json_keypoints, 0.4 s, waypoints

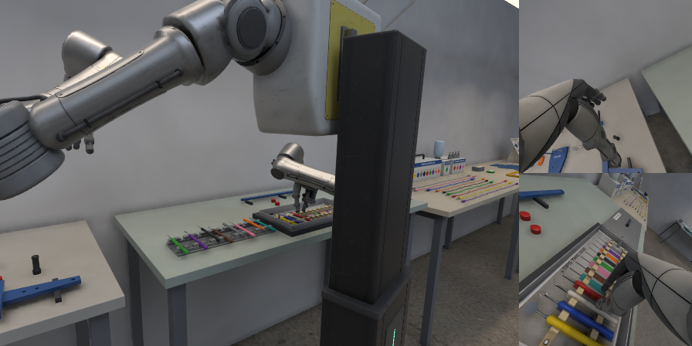R 290 -354 903, 6 9 -99, -22 -97 -10, 8, tips 15 32 135, 17 66 136, 7 47 73, -11 45 65. L 501 338 1174, 0 0 -100, -100 0 0, 104, tips 9 10 133, 25 -112 135, 6 -113 135, -11 -113 131. Base. Camera -341 658 1261, 63 -75 -18, -77 -64 2
{"right": {"points": [283.1, -365.4, 1022.6, 293.0, -340.6, 904.7, 286.8, -368.1, 901.8], "thumb": [15.4, 31.9, 135.1], "index": [17.2, 65.5, 135.9], "middle": [7.2, 47.5, 73.2], "ring": [-10.7, 44.8, 64.6]}, "left": {"points": [501.1, 337.9, 1294.0, 439.0, 337.6, 1174.2, 562.7, 337.6, 1173.9], "thumb": [8.8, 9.9, 133.1], "index": [24.9, -112.5, 134.8], "middle": [6.5, -112.6, 135.3], "ring": [-11.4, -113.3, 131.3]}, "base": [0.0, 0.0, 0.000]}

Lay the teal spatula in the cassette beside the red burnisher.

{"right": {"points": [293.9, -345.7, 1044.9, 294.3, -323.1, 926.4, 297.6, -348.3, 924.3], "thumb": [15.6, 35.1, 134.5], "index": [17.1, 65.8, 136.0], "middle": [7.2, 47.4, 76.6], "ring": [-10.7, 43.8, 69.6]}, "left": {"points": [500.8, 337.6, 1294.1, 438.8, 337.5, 1174.2, 562.5, 337.5, 1174.0]}, "base": [-0.1, 0.0, 0.000]}
